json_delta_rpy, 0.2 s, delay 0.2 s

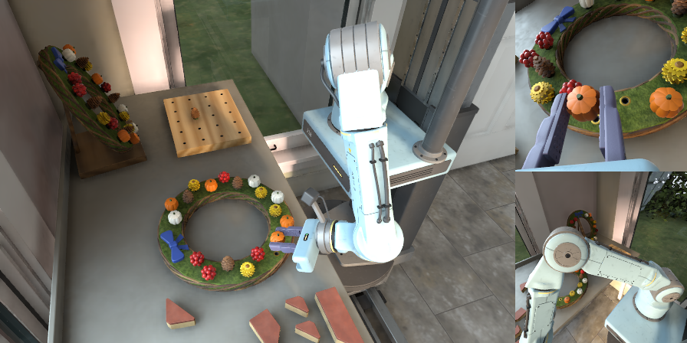R 432 321 80, 71 -60 -37, -65 -76 0, 29. Base. Camera 644 758 724, -25 -68 -69, -94 34 0

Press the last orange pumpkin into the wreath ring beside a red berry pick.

{"arm": {"position": {"x": 0.6, "y": 1.6, "z": -4.1}, "grip": 0.00}}
